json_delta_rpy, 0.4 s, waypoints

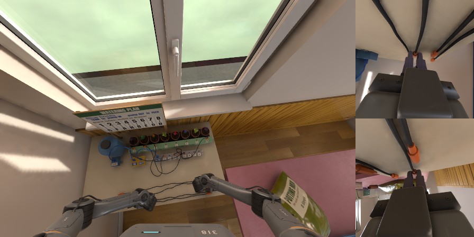R 153 -279 26, 7 -71 -70, 100 8 2, 11. L 57 314 26, 4 72 -70, -100 5 -1, 12. Base. Head 0 66. Camera 219 0 1017, 41 0 -91, 0 -100 0

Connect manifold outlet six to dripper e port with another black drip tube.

{"right": {"position": {"x": 31.1, "y": 31.8, "z": 75.9}, "rotation": {"roll": 21.9, "pitch": -5.6, "yaw": -11.6}, "grip": 0.00}, "left": {"position": {"x": 56.2, "y": -59.3, "z": 87.6}, "rotation": {"roll": -22.1, "pitch": -9.1, "yaw": 13.5}, "grip": 0.00}, "base": {"forward": 0.1, "left": 0.1, "turn_left": 0.0}}
